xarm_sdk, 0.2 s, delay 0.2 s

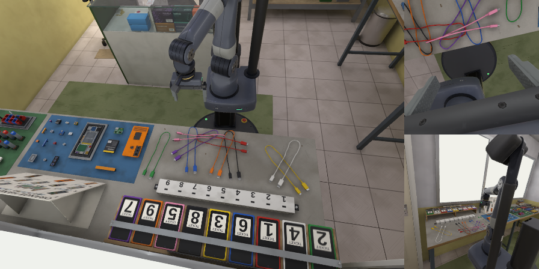R 330 -127 242, 0 0 -100, 0 -100 0, 110. Base. Camera 924 36 908, -53 -12 -84, -10 99 -8
arm.set_servo_cartesian([329.6, -126.7, 241.9, 179.9, 0.0, 0.0])
arm.set_gripper_position(850)
base.move(0.0, 0.0, 0.0)

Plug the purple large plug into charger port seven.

arm.set_servo_cartesian([329.7, -126.5, 241.9, 180.0, 0.0, 0.0])
base.move(20.1, 53.2, -2.0)
